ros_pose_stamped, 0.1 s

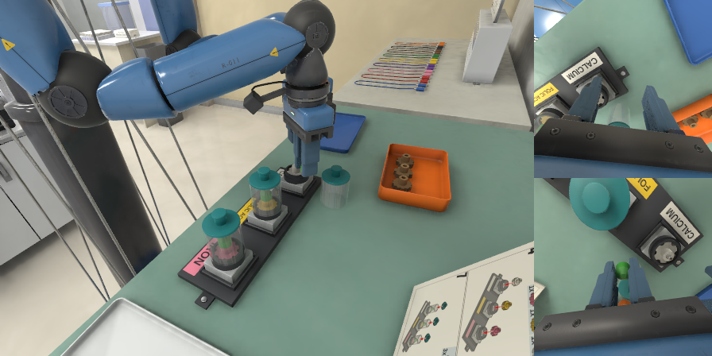R 451 43 113, 0 0 -100, -67 75 0, 20. L 412 181 106, 0 -1 -100, 77 64 -1, 58. Base. Camera 574 -387 403, -35 74 -58, 92 39 -7
right_pose: {position: {x: 0.4513, y: 0.0428, z: 0.1132}, orientation: {x: -0.357, y: 0.934, z: 0.000, w: 0.000}}
right_gripper: {position: 0.0199}
left_pose: {position: {x: 0.4117, y: 0.1809, z: 0.1062}, orientation: {x: 0.423, y: 0.906, z: -0.004, w: 0.001}}
left_gripper: {position: 0.0584}
base: {forward: 0.0000, left: 0.0000, turn_left: 0.000}

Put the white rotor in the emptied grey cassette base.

right_pose: {position: {x: 0.4283, y: 0.0836, z: 0.1139}, orientation: {x: -0.357, y: 0.934, z: 0.003, w: -0.001}}
right_gripper: {position: 0.0000}
left_pose: {position: {x: 0.4113, y: 0.2291, z: 0.1079}, orientation: {x: 0.423, y: 0.906, z: 0.000, w: -0.001}}
left_gripper: {position: 0.0940}
base: {forward: 0.0000, left: -0.0001, turn_left: 0.000}
